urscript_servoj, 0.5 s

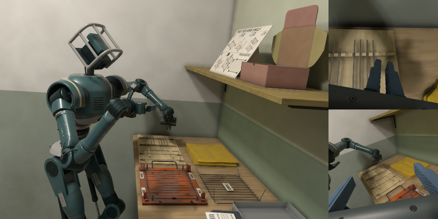R joints 39 28 3 108 -65 89 -34, 417 -146 442, -1 100 -10, 100 1 0, 110. L joints 66 93 -95 106 -134 88 129, 275 630 125, -17 66 -73, 97 25 -1, 10. Torso joints 449. Base. Camera 939 -1226 691, -35 91 -21, 92 37 9
servoj([0.6781, 0.4888, 0.0498, 1.8774, -1.1300, 1.5572, -0.5921]) # right
rq_move(0) # right
servoj([1.1443, 1.6254, -1.6524, 1.8554, -2.3411, 1.5278, 2.2598]) # left
rq_move(232) # left
set_torso([0.449])
set_base([0.000, 0.000, 0.0000])

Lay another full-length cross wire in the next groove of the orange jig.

servoj([0.6775, 0.4891, 0.0509, 1.8765, -1.1289, 1.5581, -0.5929]) # right
servoj([1.1445, 1.6259, -1.6521, 1.8572, -2.3419, 1.5292, 2.2607]) # left
set_base([0.013, -0.062, 0.1753])
